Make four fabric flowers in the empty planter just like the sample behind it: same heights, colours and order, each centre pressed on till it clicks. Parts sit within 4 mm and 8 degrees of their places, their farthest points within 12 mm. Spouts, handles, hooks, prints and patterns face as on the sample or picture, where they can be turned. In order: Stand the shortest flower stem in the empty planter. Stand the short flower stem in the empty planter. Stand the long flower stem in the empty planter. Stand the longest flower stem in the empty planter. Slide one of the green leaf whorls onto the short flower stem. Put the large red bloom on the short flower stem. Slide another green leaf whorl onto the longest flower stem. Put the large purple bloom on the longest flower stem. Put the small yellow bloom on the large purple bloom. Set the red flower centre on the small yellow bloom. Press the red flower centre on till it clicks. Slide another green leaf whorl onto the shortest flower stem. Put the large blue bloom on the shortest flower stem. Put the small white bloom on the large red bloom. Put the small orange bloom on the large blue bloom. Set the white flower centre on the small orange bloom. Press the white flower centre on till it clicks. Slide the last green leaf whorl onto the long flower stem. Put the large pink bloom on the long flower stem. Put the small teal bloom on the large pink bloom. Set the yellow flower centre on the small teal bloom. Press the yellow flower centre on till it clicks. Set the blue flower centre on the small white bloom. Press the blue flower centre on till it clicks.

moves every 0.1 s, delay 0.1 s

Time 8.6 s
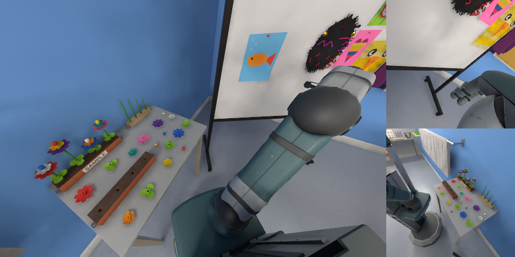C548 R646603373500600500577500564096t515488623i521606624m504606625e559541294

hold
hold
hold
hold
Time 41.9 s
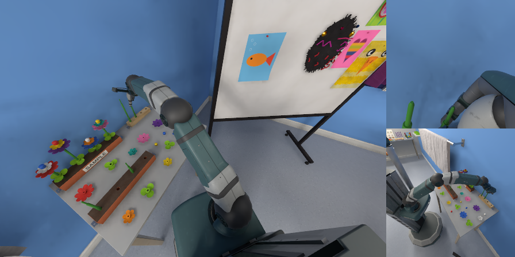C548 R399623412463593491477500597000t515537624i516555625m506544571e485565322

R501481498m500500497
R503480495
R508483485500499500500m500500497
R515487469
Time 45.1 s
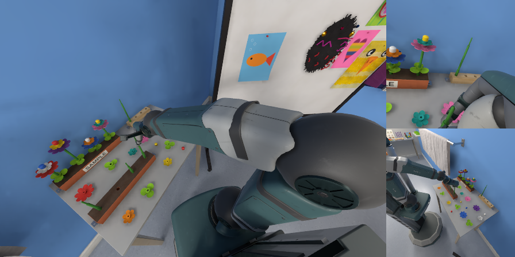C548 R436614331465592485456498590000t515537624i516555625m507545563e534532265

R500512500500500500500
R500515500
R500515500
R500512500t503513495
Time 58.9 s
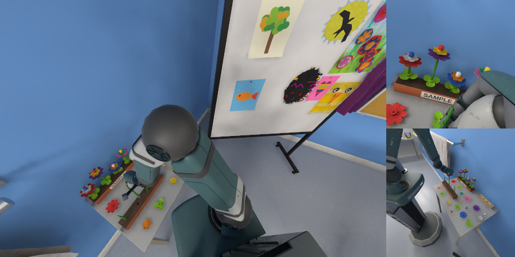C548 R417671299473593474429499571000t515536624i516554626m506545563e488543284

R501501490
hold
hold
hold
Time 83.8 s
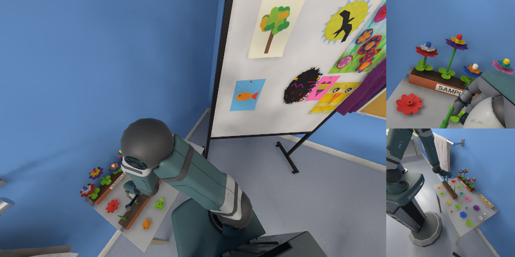C548 R416684293473592472426498568011t517527606i518564607m506544574e475552285

R500496500t500499501i499504502m500500502
R500493500
R500493500
R500494500
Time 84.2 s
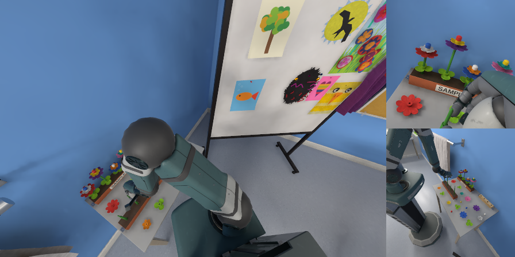C548 R416682293473592472426498568009t517530606i518564607m507544574e477551284

hold
hold
hold
R500498500
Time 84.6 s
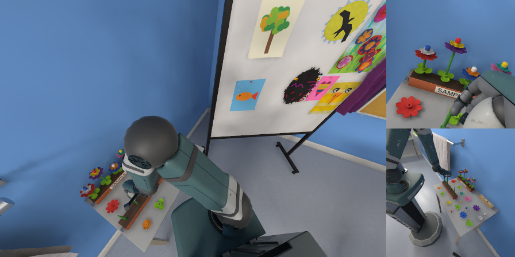C548 R415681293473592472426498568011t517529606i517565608m507544575e478550284

R500491500e500491500
R501482500e500482500
R501476500e500476500
R500476500e501477500
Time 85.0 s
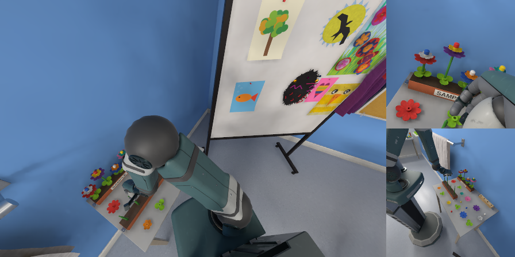C548 R416680293473592472426498568011t517529606i517565608m507544575e478550284

R500479500e499479500
R500486500e497485501
Re497493501
hold
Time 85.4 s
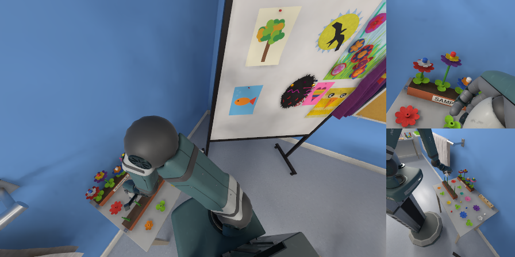C548 R416681293473592472426498568011t517529606i517565608m507544575e478550284

hold
hold
hold
R504503504500501500500t500498500i500502500
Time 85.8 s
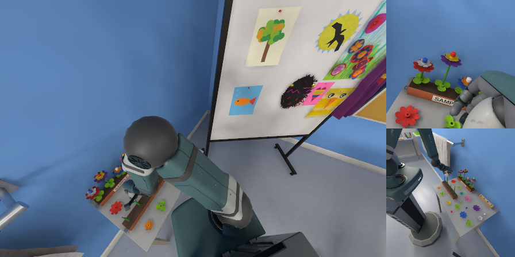C548 R416681293473592472426498568011t517529606i517565608m507544575e478550284

R509508509500503500500
R516518515499505499500
R522528519499507499500
R526536520499508498500
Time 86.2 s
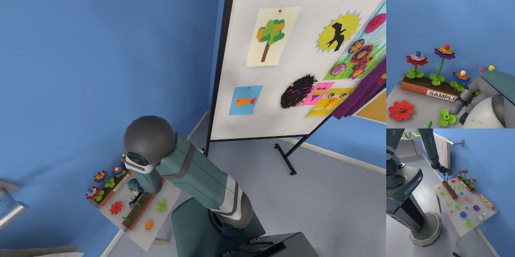C548 R420686297472592473430500571013t517527606i517567608m507544575e476552287

R528540520498509498500
R529542517497509497500
R530543513497508497500
R530544508497507497500
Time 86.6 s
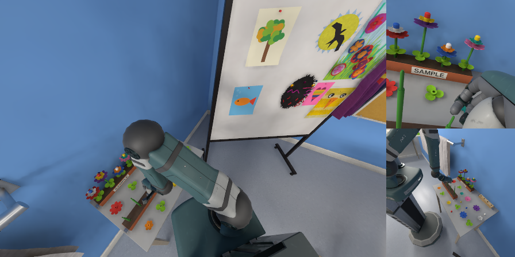C548 R431702304472592473439504579013t517527606i517567608m507544575e467564296

R529544503497506497500
R527543494497504497500
R525541485497501497500
R521536475498497498500
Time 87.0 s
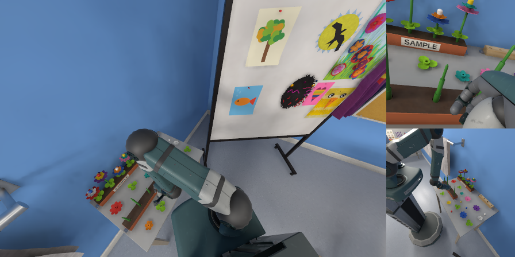C548 R443720303474592471445510583013t517527606i517567608m507544575e459582304

R515531470499494499500
R508522474499494499500
R503514483499495499500
R501507492
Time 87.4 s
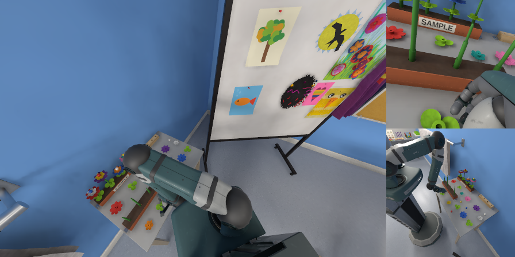C548 R448732293478592468440513579013t517527606i517567608m507544575e452597301

hold
hold
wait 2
R497502502
R494506504500501501500
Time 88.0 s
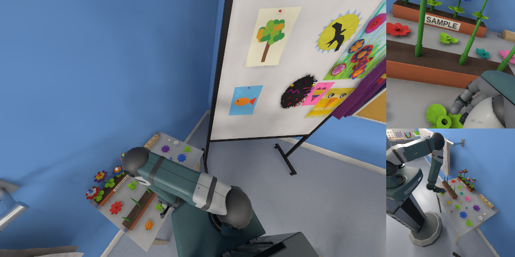C548 R448733292478592467439513578013t517527606i517567608m507544575e451599300

R494508504
R496509503
R498509502
R499508501
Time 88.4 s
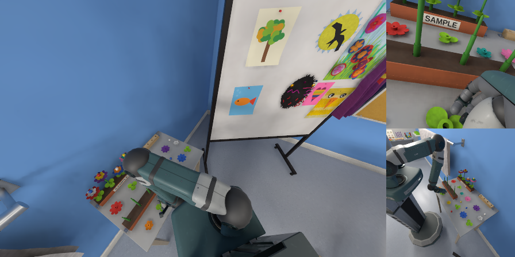C548 R446736293477592468439513578013t517527606i517567608m507544575e450602300

R500507501
R500505500
hold
hold
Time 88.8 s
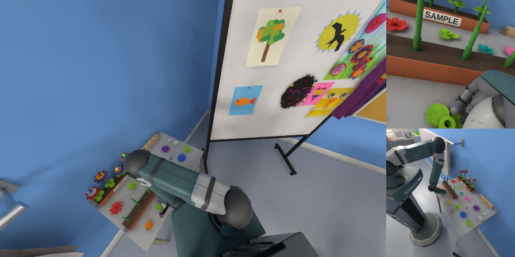C548 R446739293477592468439513578013t517527606i517567608m507544575e450605300

hold
Rt500505500i500495500
hold
Ri500495500
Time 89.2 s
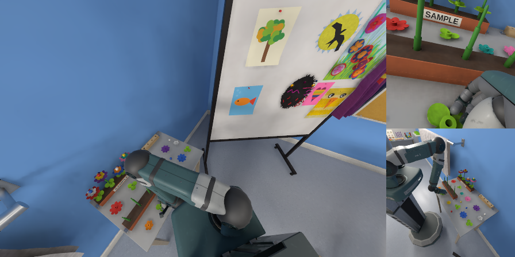C548 R446739293477592468439513578012t517528606i517567608m507544575e450605300

Ri500495500
Rt500497500i500499500
Rt500499499i500498499m500500499
Rt500501498i500498498m500500497
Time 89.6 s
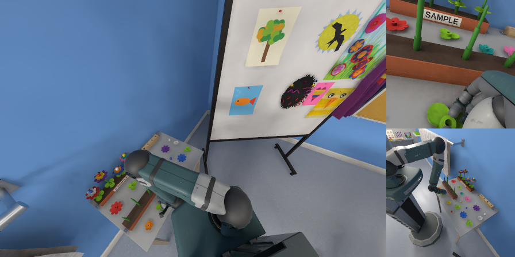C548 R446739293477592468439513578007t517530607i518562608m507544575e450605300

Rt501503499i501496498
R500497500m500500497
R500490501m500500497
R498479505500501500500t500503499m500500497
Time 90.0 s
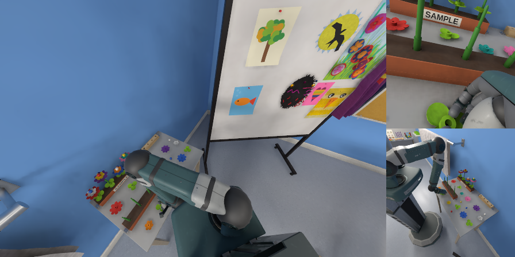C548 R446739293477592468439513578007t518530606i518561607m507544572e450605300

R495467511500503500500m500500497
R490458516500504500500m500500497
R486452519500504500500
R482449519500503500500m500500497
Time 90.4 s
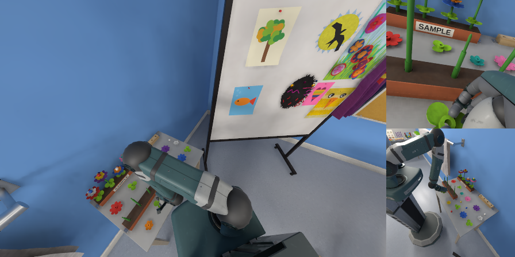C548 R443726297476592468442513580007t518531607i518561608m507544568e454591302

R480448517
R478448513
R475449510
R471451504500498500500
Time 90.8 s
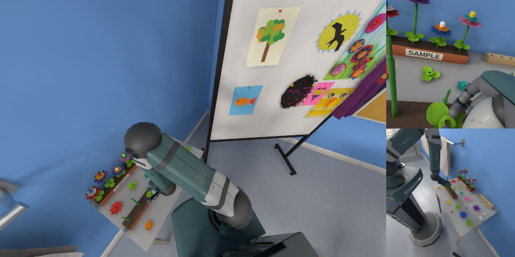C548 R435705304475592469444512582007t518531607i518561608m507544565e466567299

R467453498500496500500
R463458489500494500500
R459466480500491500500
R458479470500490500500
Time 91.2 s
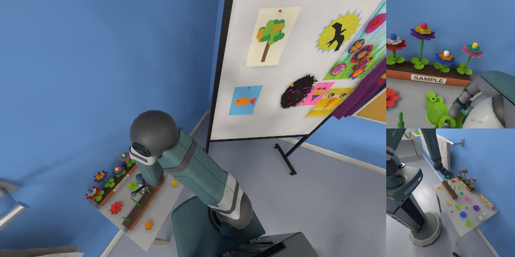C548 R423686304477592468440513579007t518531607i518561608m507544565e478551290

R459494463500489500500
R464511460500489500500
R472526463500490500500
R482532472500493500500
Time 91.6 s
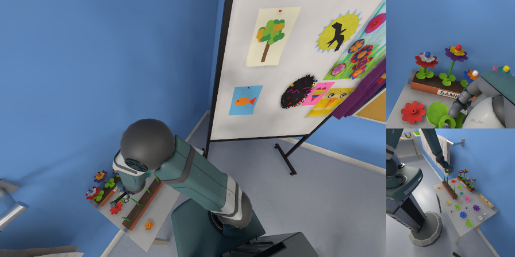C548 R407683290483592465429513569007t518531607i518561608m507544565e475552283

R491528484
R497518493
R500509498500500501500
hold
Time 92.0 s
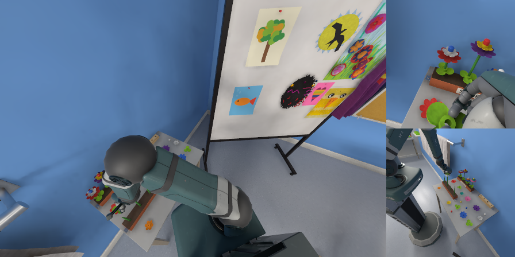C548 R402693283485592464424513564007t518531607i518561608m507544565e466561280

R500500500
hold
R501500497500499500500
R504501491501497500500
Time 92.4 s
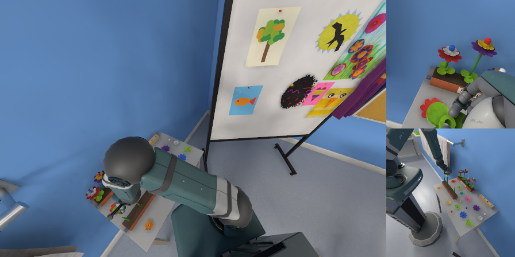C548 R402694282485592464424513564007t518531607i518561608m507544565e465561280

R506503485502494499500
R507504481503491498500
R507506482503491498500
R505507486503493499500
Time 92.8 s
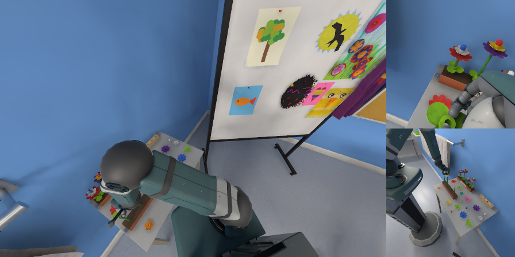C548 R404695277490593466419512557007t518531607i518561608m507544565e465561278

R503507491502495499500
R501506496
R500507499500500500500
R500509500
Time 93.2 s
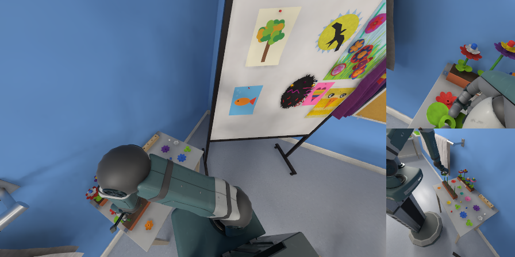C548 R405698274493594467416512552007t518531607i518561608m507544565e463563276

R500512500
R500516500
R501517500
R500516500
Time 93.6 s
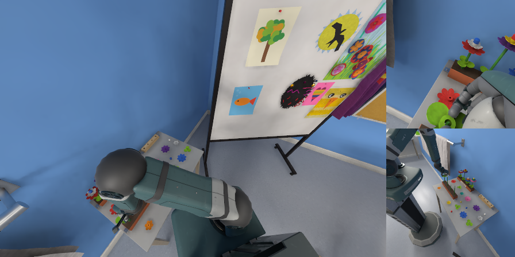C548 R405704274492594467416512553007t518531607i518561608m507544565e460567276

R500512500t499503497i500497499m500501499
R501510500
R500506500
hold
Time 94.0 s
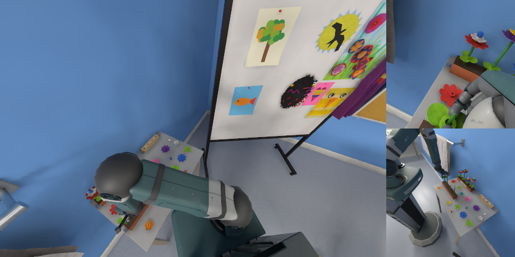C548 R405709274492594467416512553006t517532606i518562608m507545564e457571277

Rt500502499i501495499
hold
hold
R501506500
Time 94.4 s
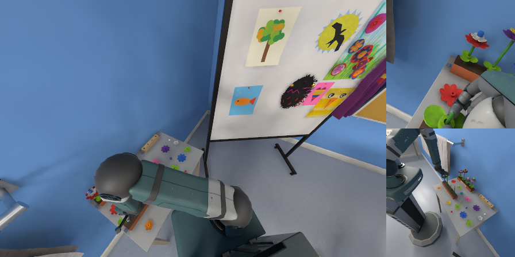C548 R405709274492594467416512553006t517532606i518561609m507545564e456572277

R500514501
R500524501
R500530501
R500527501
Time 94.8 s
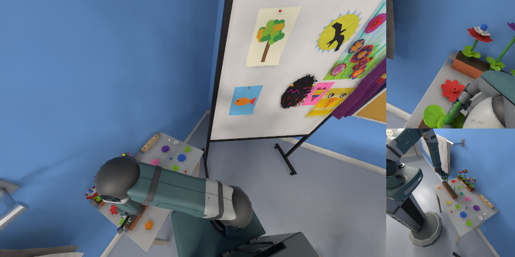C548 R405716274492594467416512553006t517532606i518561609m507545564e454576277

R501520501
R500510501
hold
R500501500
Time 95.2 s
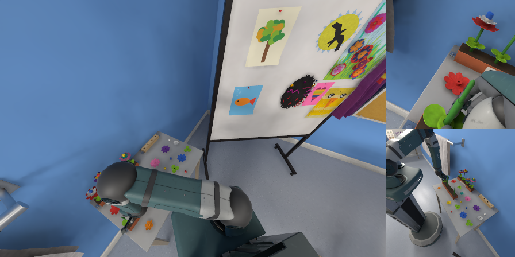C548 R405722274492594467416511553006t517532606i518561609m507545564e450584277

hold
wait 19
Rt500501499i500498499
Rt500499500i500501500
R500500500t500497500i500503500
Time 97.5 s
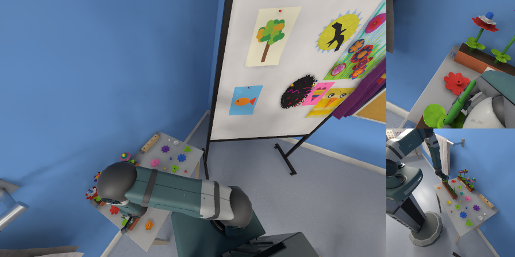C548 R405722274492594467416511553006t517532606i518561608m507545564e450584278

Rt500495501i500504500
Rt500497500i500505500m500500501
Rt500499500i499503500m500499505
Ri499501500m500500506
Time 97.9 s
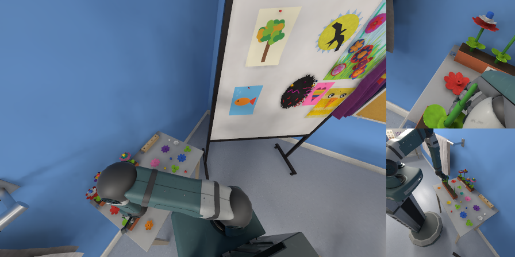C548 R405723274492594467416512553012t517528607i518565608m507545564e450584278

Rm500500506
R501494501m500500505
R502485502500501500500m500499504
R504470504
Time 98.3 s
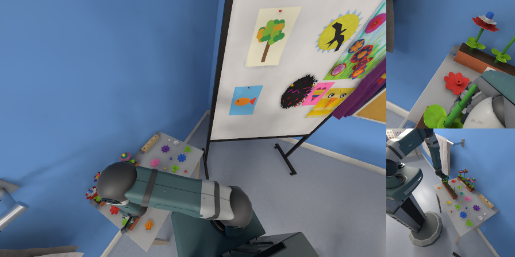C548 R405722274492594467416512553012t517528606i517566608m507544571e451583278

R505457506501501499500
R502451510
R497454513502500498500
R488471516502500498500
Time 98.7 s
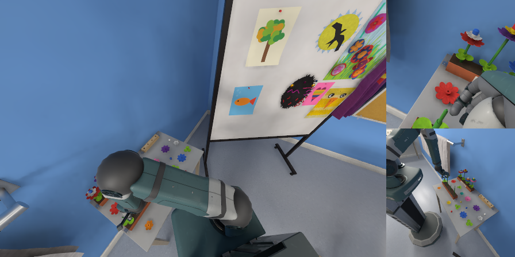C548 R406706277492594468417512554012t517528606i517566608m507543574e458569278

R478492518502500498500
R469516518502499498500
R464534517503497497500
R464544515503496497500
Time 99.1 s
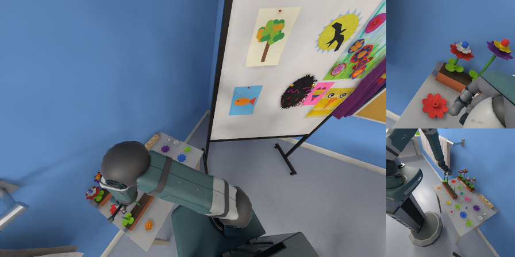C548 R398701284495595470417512554012t517528606i517566608m507543574e460567281

R466547513503496498500
R467548511503496499500
R468547509502497500500
R474540506501498500500
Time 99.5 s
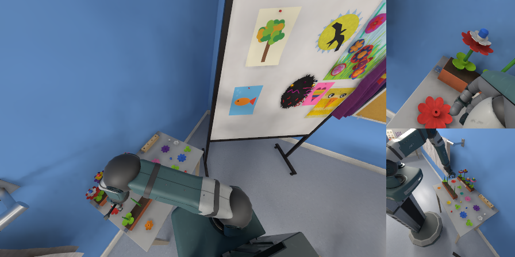C548 R384720289501597474414514550012t517528606i517566608m507543574e450587284

R483529502
R491515500
R497506500
hold
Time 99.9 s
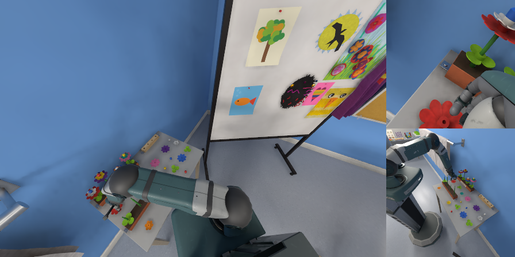C548 R376733290502597475414514548012t517528606i517566608m507543574e446602285

hold
R498503502
R495507504
R495510504
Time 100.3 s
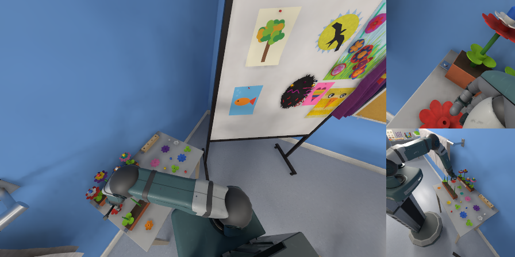C548 R376733290501597475414514548012t517528606i517566608m507543574e446603285

R496510503500500500500
R498509501
R499508501
R500506500
